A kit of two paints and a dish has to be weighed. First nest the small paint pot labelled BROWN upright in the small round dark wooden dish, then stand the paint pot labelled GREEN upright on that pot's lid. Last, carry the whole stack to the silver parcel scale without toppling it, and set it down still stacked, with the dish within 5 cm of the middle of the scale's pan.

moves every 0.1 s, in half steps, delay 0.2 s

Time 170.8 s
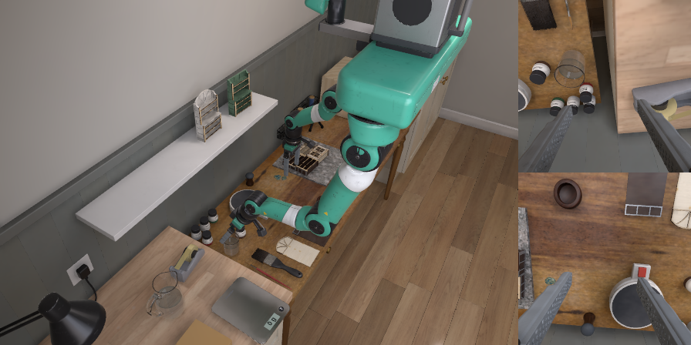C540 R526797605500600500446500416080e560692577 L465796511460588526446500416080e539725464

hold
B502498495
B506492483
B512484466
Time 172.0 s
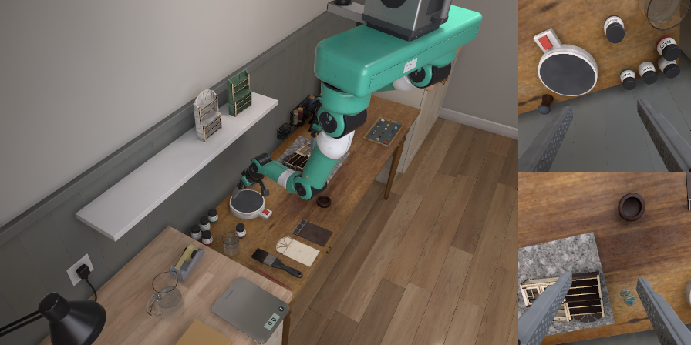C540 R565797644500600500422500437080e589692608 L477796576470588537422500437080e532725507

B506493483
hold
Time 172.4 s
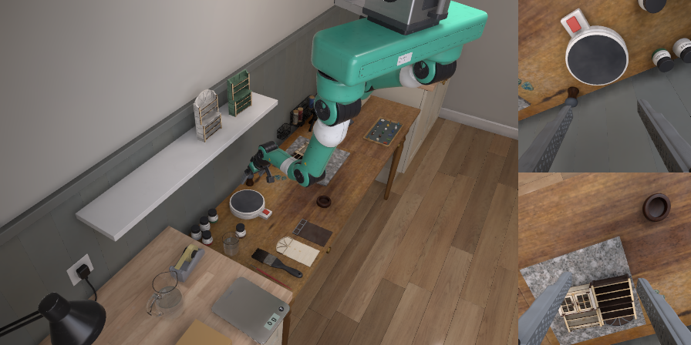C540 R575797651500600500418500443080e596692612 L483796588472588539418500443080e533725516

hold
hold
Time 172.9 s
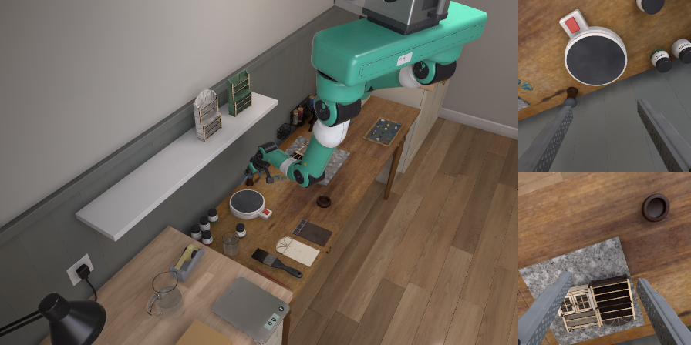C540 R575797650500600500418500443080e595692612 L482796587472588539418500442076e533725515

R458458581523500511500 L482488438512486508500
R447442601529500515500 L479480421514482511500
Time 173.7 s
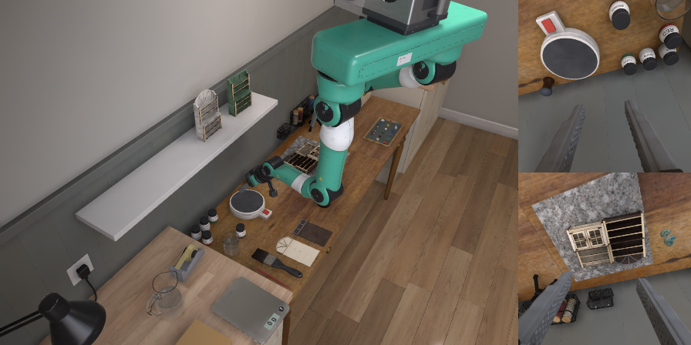C540 R559778678484594529418504443080e595692612 L478788564455578544430500429049e548728495

R470438555523500511500 L500464447509488509500
R482462533 L499478470503492507500
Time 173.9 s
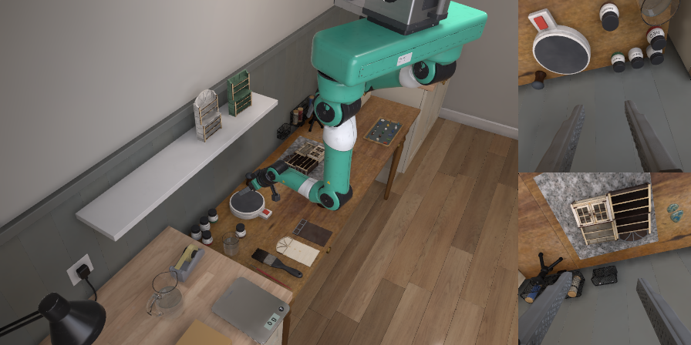C540 R555770685479590537418505443080e595692613 L478784558450574545433501425049e554727490

L500490485
hold
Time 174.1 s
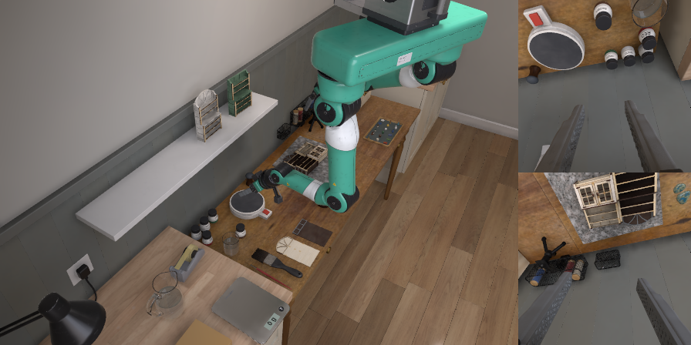C540 R554766689477588542418505444080e595692612 L478782554448572545435500424049e557726489

hold
hold
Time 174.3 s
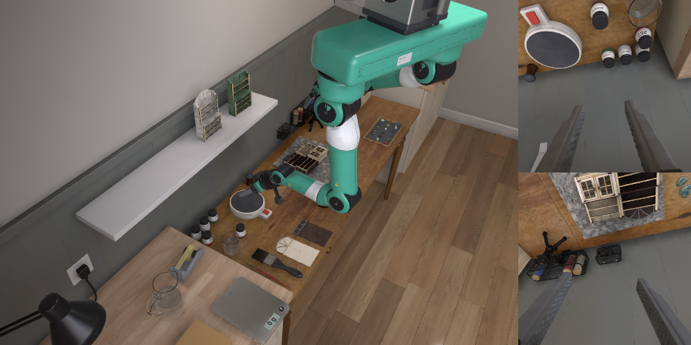C540 R553766689477587543418505444080e595692612 L478782554447572544436500423049e557726488

hold
hold
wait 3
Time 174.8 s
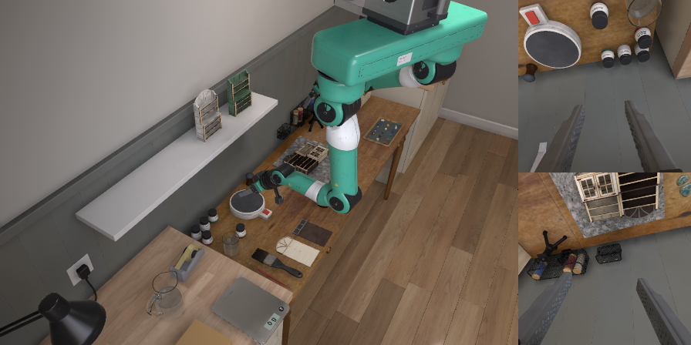C540 R553766689477587543418505444080e595692612 L478782554446572544436500423049e557726488

R500502500 L499502498
R500508500e500508500 L499510498e500508500
R500520500e500520500 L500520500e500520500
R500536500e500538500 L500536500e500536500
R500550500e500548500 L500548500e500548500
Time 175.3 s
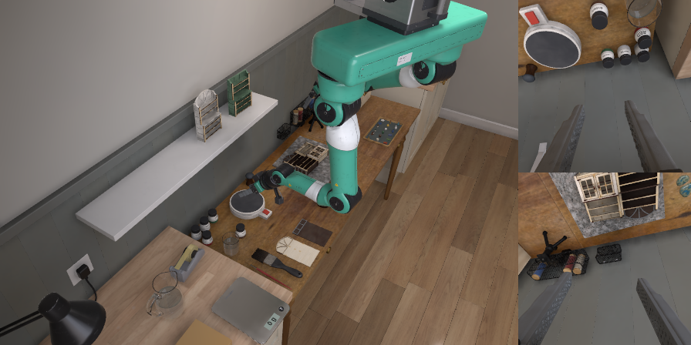C540 R553766689477587543418505444080e595693612 L478782554446572544436500423049e557727488

R500562500e498546505 L500562500e500556500
R501566502e495542509 L500566500e498558501
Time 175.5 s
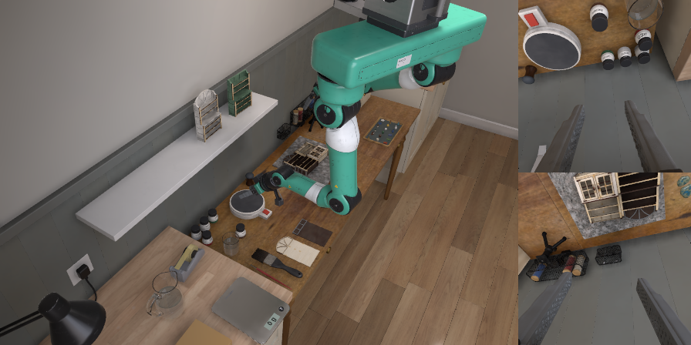C540 R553769689477587543418505444080e595696612 L478785554446572544436500423049e557730488

R501568502e495540509 L500568500e498558501
R500564500e498548505 L500562500e500558500
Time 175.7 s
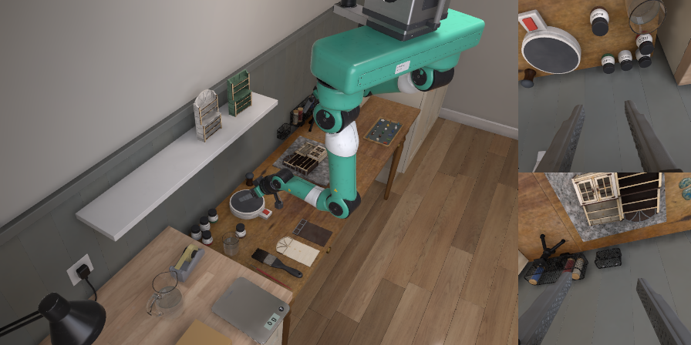C540 R553774689477587543418505444080e595700613 L478790553446572544436500423049e557735488

R500560500e499552503 L500560500e500558500
R500558500e499552503 L500558500e500558500
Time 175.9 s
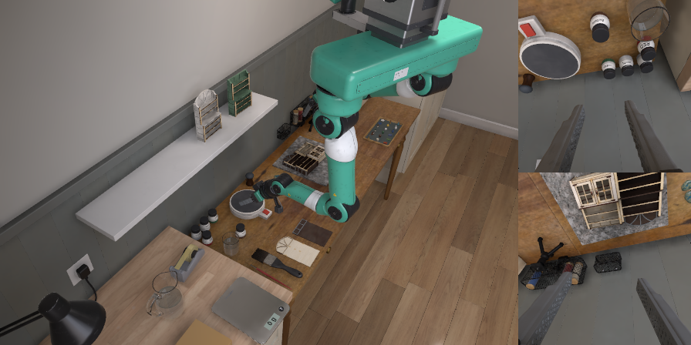C540 R553780689477587543418505444080e595703614 L478796554446572544436500423049e557739488

R500556500e500558500 L500556500e500556500
R500556500e500556500 L500556500e500556500
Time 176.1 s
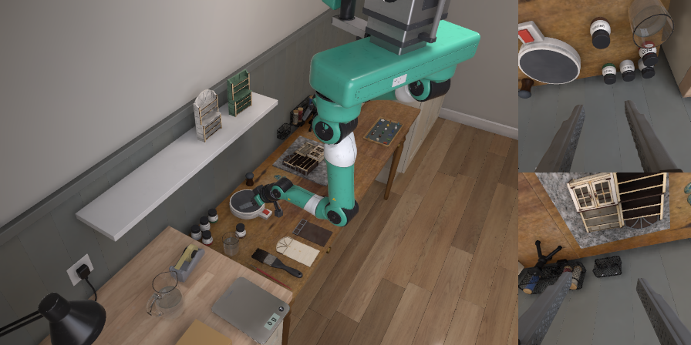C540 R553784689477587543418505444080e595708614 L478800554446572544436500423049e557744488

R500554500e501560497 L500554500e500556500
R500556500e500558500 L500556500e500556500
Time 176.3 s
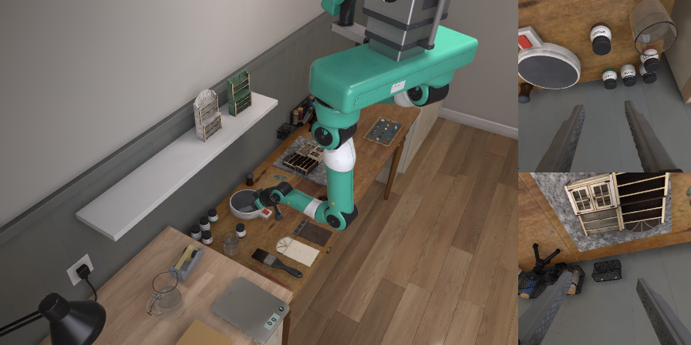C540 R553789689477587543418505444080e595712614 L478805554446572544436500423049e557748488

R500556500e500560500 L500556500e500558500
R500558500e500556500 L500558500e500558500
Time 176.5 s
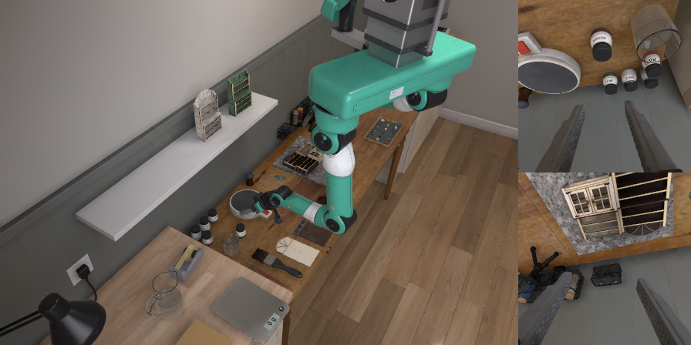C540 R553793689477587543418505444080e595717614 L478809554446572544436500423049e557753488

R500556500e500558500 L500556500e500558500
R500556500e500554500 L500556500e500556500
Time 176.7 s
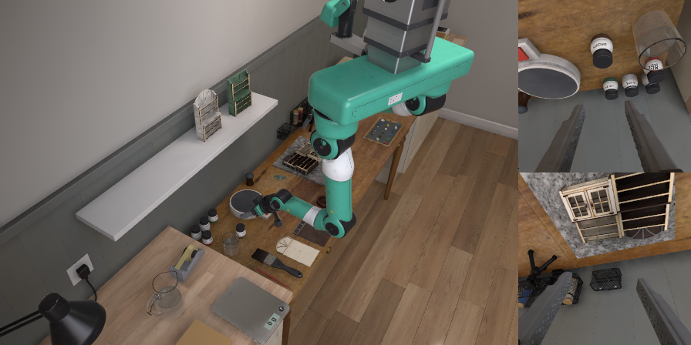C540 R553798689477587543418505444080e595721614 L478814554446572544436500423049e557757488

R500554500e500556500 L500554500e500556500
R500556500e500556500 L500554500e500556500
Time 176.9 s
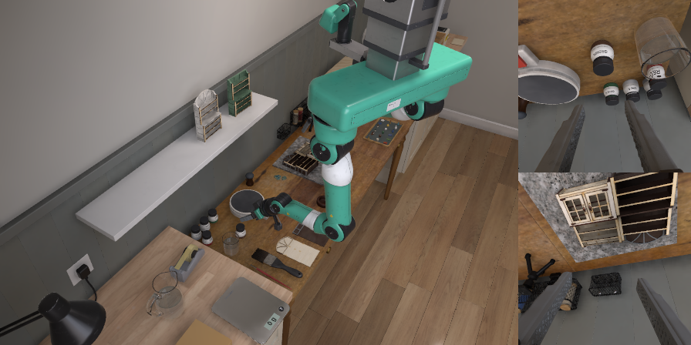C540 R553802689477587543418505444080e595726614 L478818554446572544436500423049e557762488

R500550500e502566495 L500552500e502556499
R500542500e505574491 L500544500e502556499
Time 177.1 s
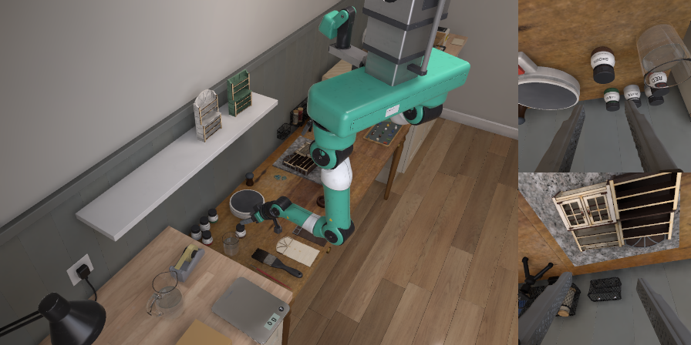C540 R553807689477587543418505444080e595730614 L478823554446572544436500423049e557766488

R500530500e505560491 L500530500e502542499
hold
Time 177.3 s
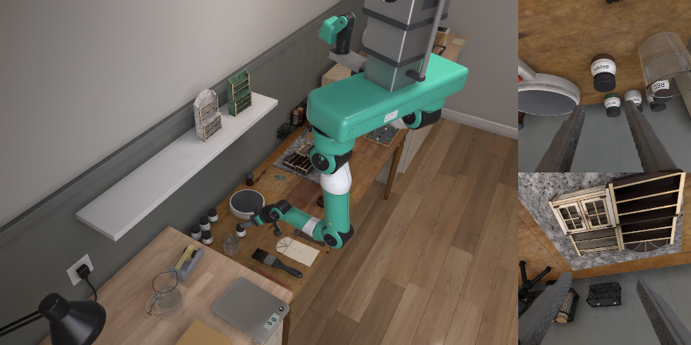C540 R553811689477587543418505444080e595736613 L478827554446572544436500423049e557771488

hold
hold
